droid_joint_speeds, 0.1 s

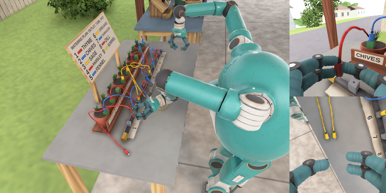R joints 51 103 -28 112 107 -93 50, 370 -423 224, 1 1 -100, 94 -35 0, 26, tips 0 -22 129, 12 21 131, -12 21 130. L joints 114 7 -125 90 -124 110 54, 531 87 127, 76 64 -13, 62 -77 -17, 6, tips 0 14 130, 12 -8 130, -12 -10 130. Torso joints 469. Base. Camera 198 842 933, 25 -72 -65, -96 -25 -8

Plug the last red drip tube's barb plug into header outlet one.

[-0.01, 0.00, -0.01, -0.01, 0.00, 0.01, -0.01, 0.79, 0.000, 0.000, 0.000, 0.000, 0.000, 0.000, 0.000, 0.000, 0.000, -0.34, -0.29, -0.35, -0.60, -0.34, -0.14, 0.34, 1.00, 0.000, 0.000, 0.000, 0.000, 0.000, 0.000, 0.000, 0.000, 0.000, 0.001, 0.000, 0.000, 0.00]
